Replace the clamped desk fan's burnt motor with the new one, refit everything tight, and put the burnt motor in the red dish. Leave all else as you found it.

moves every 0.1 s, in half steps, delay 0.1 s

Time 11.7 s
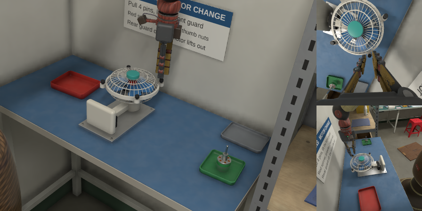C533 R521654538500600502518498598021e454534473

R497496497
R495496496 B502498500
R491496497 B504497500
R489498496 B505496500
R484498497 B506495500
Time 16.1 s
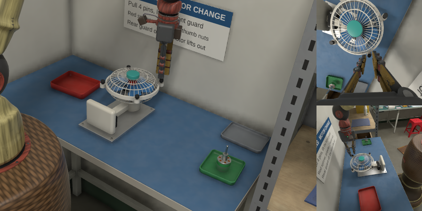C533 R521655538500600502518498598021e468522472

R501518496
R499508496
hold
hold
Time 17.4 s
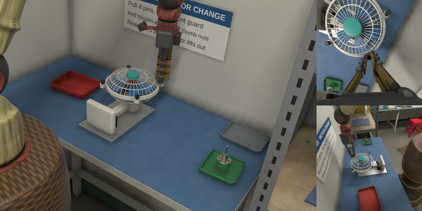C533 R521660538500600502518498598012e470525474

hold
hold
R501484498
R501468496
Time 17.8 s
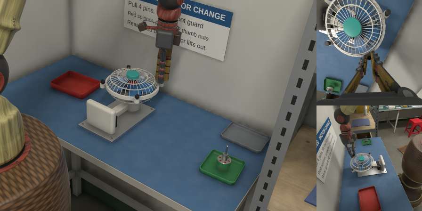C533 R521660538500600502518498598011e470525474

R506450496500498500500
R515442488503494499500
R538474471500484500500
R563506458500472500500
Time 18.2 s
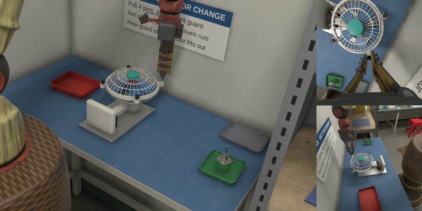C533 R523652538500600502516498599011e468521470

R583524450499466502500
R586528445500464500500
R585526442501462498500
R583526444501462498500
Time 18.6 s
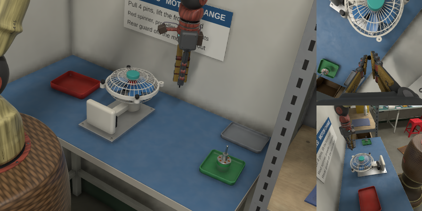C533 R539656528499600502492498600011e478525468

R583526444501462498500
R586528445501462498500
R586528445501462498500
R584528444501462498500
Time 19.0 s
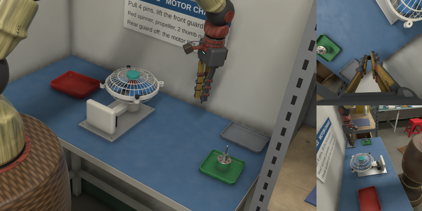C533 R557663516499600502464498593011e489532464

R583526444501462498500
R584526444501462498500
R584528444499462497500
R583528444499462497500
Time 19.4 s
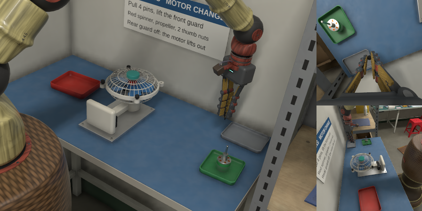C533 R576669504498600502439497579011e501542459

R581526447501464498500
R573526453501466498500
R550530466501476498500
R525530481501486498500
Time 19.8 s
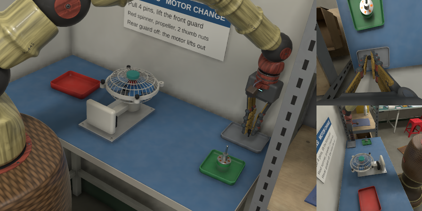C533 R594676493497600501420497560011e512554454

R506516494
R500502500
R497494501
hold
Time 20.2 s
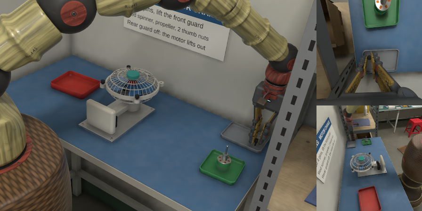C533 R598681490498600502416497555011e515559454

hold
hold
R496496501
R495496502
hold
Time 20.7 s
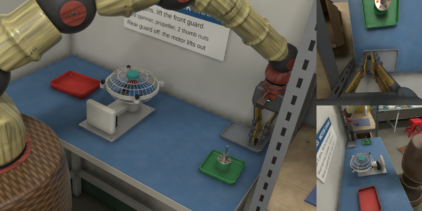C533 R598681490498600502416497555011e515559454

hold
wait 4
R502496494499500497500
R506498489497500497500
R503502491
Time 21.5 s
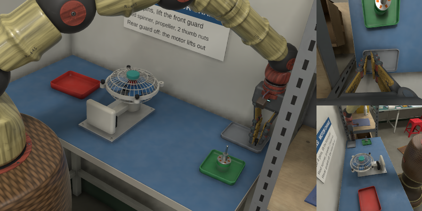C533 R599681490499600501416498555011e515559454

R499506496
R496508499
R496506499
R496502499
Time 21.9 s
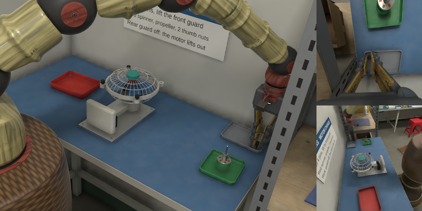C533 R599683489499600500416499555011e516560454

hold
hold
R496498501
hold
R496496501
hold
hold
R498496499
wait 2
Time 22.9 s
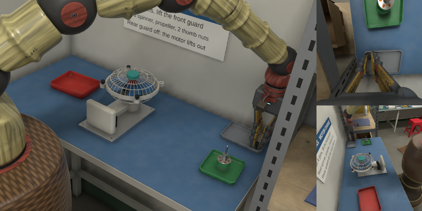C533 R599683489499600500416499555011e516561454

hold
R496496499500500500511
hold
hold
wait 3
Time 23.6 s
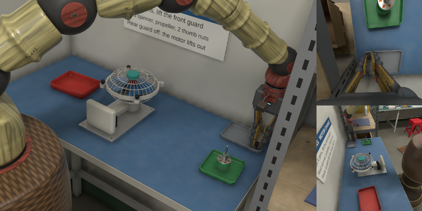C533 R599683489499600500416499555015e516561454

R497496501
hold
hold
hold
R494476500
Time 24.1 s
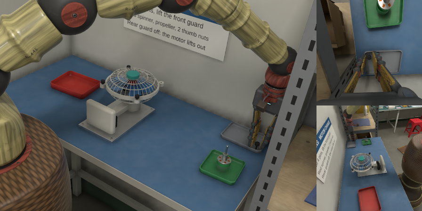C533 R599683489499600500416499555022e516561454

R487456502
R463448510500504500500
R435458518500506500500
R415464526500508500500
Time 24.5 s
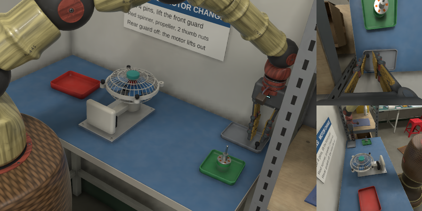C533 R596677490499600500417499556022e513554454

R405464531500508500500
R401464530499508502500
R399464529499508502500
R401466530499508502500
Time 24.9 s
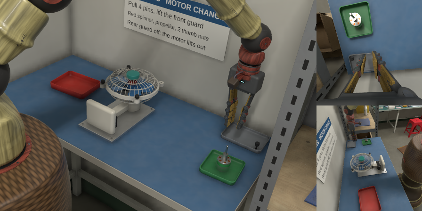C533 R577670496500600500420499561022e501539456

R401466530499510502500
R402464528499510502500
R401464530501508503500
R401464530501508503500
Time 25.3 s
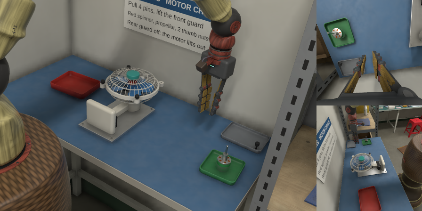C533 R556663503500600500425500566022e487527457

R402466528499508502500
R404466528499510502500
R403466530501510503500
R403466530501508503500
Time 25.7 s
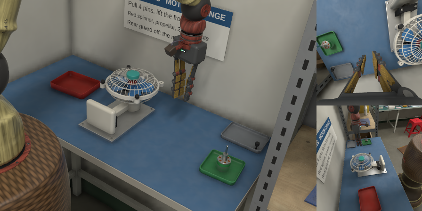C533 R534656509500600500429499571022e473518458

R404466528499508502500
R402470528499510502500
R401474530501510503500
R400480532501508503500
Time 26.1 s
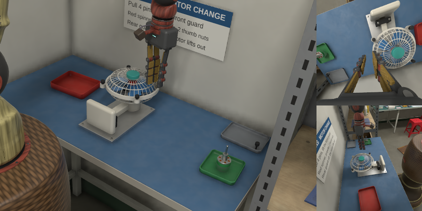C533 R513650516500600501434499575022e460511457

R400486532501508503500
R401494530501510503500
R402502528501510503500
R404510527502508501500
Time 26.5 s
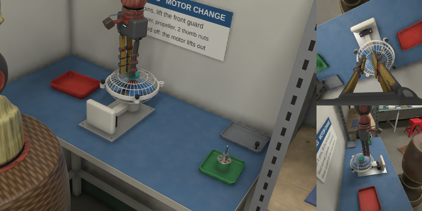C533 R491647523500600501440499580022e449507457

R413518525500506500500
R441526518501504503500
R472532507501504503500
R492522499
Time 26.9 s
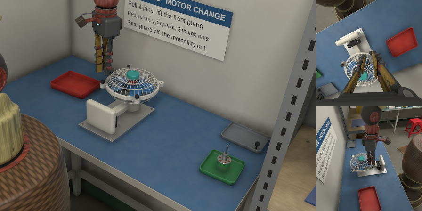C533 R473651528500600501444499583022e443508460

R499506497
hold
hold
hold
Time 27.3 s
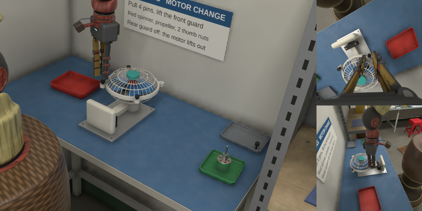C533 R473655528499600502445498583022e443509462

hold
R503498497
hold
hold
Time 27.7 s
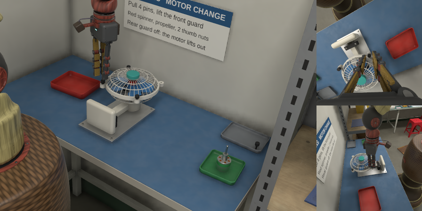C533 R473655528499600502444498583022e443509462

hold
hold
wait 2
R501508498
R501520498
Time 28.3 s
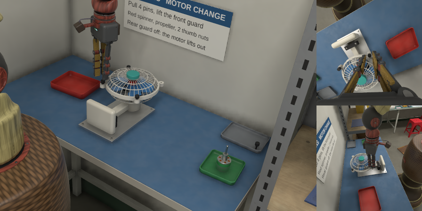C533 R473655528499600502444498583022e443509462

R499524497
R499518497
R499508497
hold
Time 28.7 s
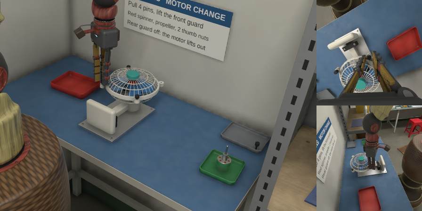C533 R473660529499600501444498583022e445511465

hold
R501498496500500500478
R501498498
hold
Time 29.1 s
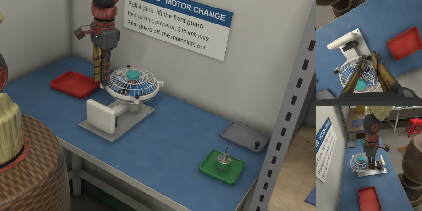C533 R473660529499600501444498583022e445512465

hold
hold
hold
hold
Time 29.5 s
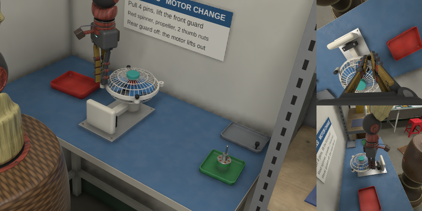C533 R473660529499600501444498583012e445512465

hold
hold
hold
R499488496
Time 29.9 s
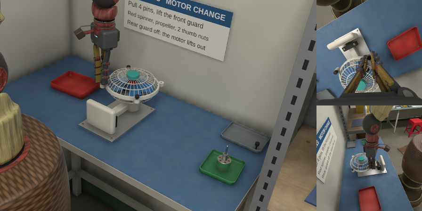C533 R473660529499600501445498583011e445512465

R499474496
R501458496
R504444495
R522444491500498500500
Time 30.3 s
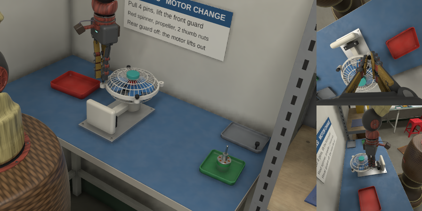C533 R473655529499600502444498583011e444510463

R555446487499494502500
R585458480499492502500
R601478475500492500500
R606496473501490498500
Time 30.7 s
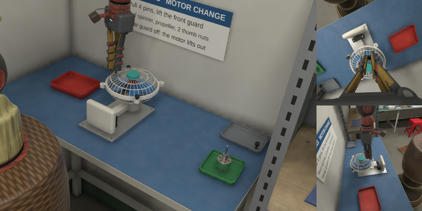C533 R486645525498600502441497581011e446506457

R606502473499490497500
R605506470499490497500
R605514470501490498500
R605522472501490498500
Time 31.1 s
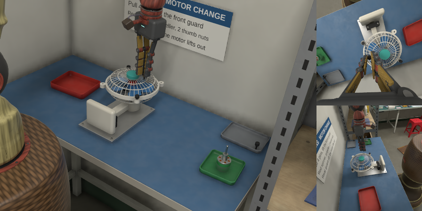C533 R509646520498600502435497576011e457510457

R604530474499490497500
R602536474499490497500
R599538475501490498500
R599536475501490498500
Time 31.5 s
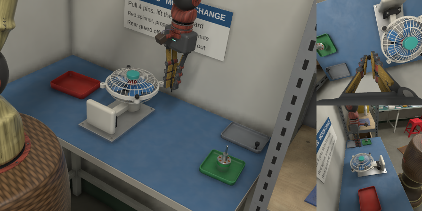C533 R532653515497600501430497571011e471517459

R600536473501490496500
R600536473501490496500
R599536475501492498500
R601538475501492498500
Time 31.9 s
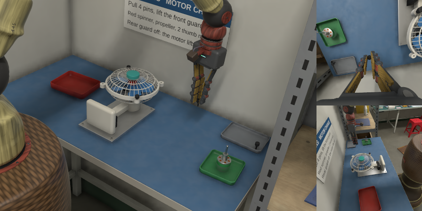C533 R554661509498600501424497565011e485527460

R601538475501490498500
R599538475501490498500
R599536477501490496500
R597536476501490496500
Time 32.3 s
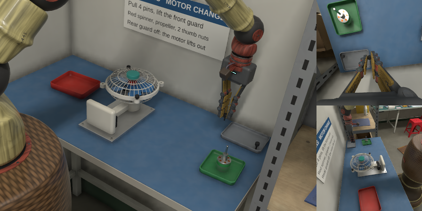C533 R576670504497600501420497560011e500541460

R594534477499492497500
R576534482499494497500
R546536490
R518528496501498496500
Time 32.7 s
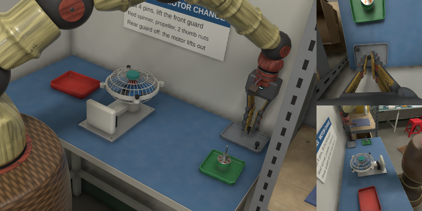C533 R595678499497600501417497556011e512557458

R502512501
hold
hold
hold
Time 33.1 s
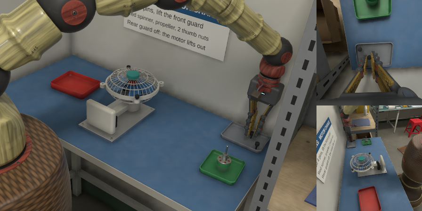C533 R597681499499600502417498555011e514561458

hold
hold
R494496500
R493494502
